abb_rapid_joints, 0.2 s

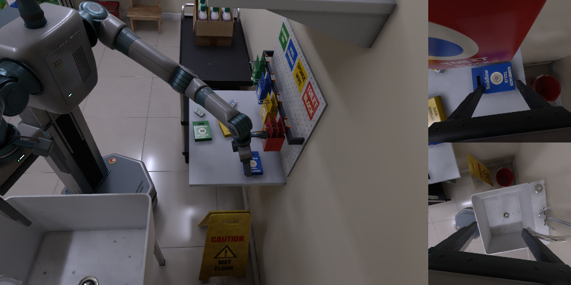R joints 2 114 21 119 -58 97 -145, 387 -463 406, 0 0 -100, 0 -100 0, 128. L joints 66 -2 -53 47 33 -89 57, 816 39 29, 24 10 -97, 36 -93 0, 97. Torso joints 767. Base. Camera 803 -638 974, -13 61 -78, 96 28 7
T_ROB_R: MoveAbsJ [2.3,114.0,20.8,118.6,-57.8,97.0,-145.3], vmax, fine, tool0;
T_ROB_R: g_MoveTo 128.0;
T_ROB_L: MoveAbsJ [65.5,-1.7,-52.6,46.5,33.4,-89.0,57.2], vmax, fine, tool0;
T_ROB_L: g_MoveTo 97.1;
Set_torso [766.7];
Set_base [0.0,0.0,0.0];

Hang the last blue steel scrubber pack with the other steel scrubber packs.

T_ROB_L: MoveAbsJ [65.6,-1.9,-52.6,46.2,33.4,-88.9,57.2], vmax, fine, tool0;
T_ROB_L: g_MoveTo 81.1;
